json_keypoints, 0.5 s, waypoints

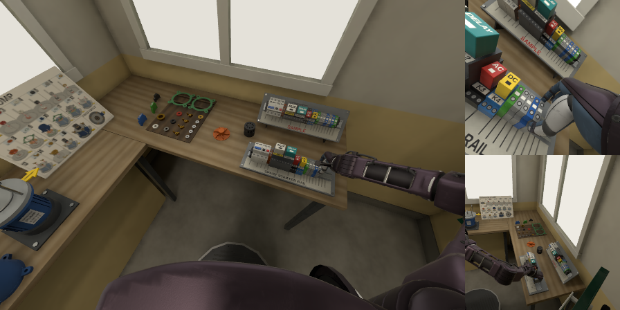R 502 -334 59, 2 6 -100, 96 -28 0, 27, tips 13 10 104, 13 62 105, 6 38 52, -9 36 47, -19 36 43. Base. Camera 122 3 666, 56 5 -83, 8 -100 0
{"arm": {"points": [499.8, -340.4, 179.2, 479.1, -326.9, 59.4, 524.3, -340.1, 59.4], "thumb": [12.8, 10.4, 104.3], "index": [12.7, 61.9, 105.5], "middle": [5.7, 38.2, 52.4], "ring": [-8.8, 36.1, 46.5], "little": [-19.0, 35.5, 42.7]}, "base": [0.0, 0.0, 0.000]}

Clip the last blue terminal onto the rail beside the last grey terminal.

{"arm": {"points": [520.2, -325.6, 268.3, 492.6, -306.9, 148.5, 551.7, -333.8, 148.3], "thumb": [12.7, 0.6, 104.7], "index": [12.3, 78.2, 105.4], "middle": [5.7, 37.2, 60.7], "ring": [-8.7, 34.1, 51.8], "little": [-18.8, 33.9, 46.1]}}
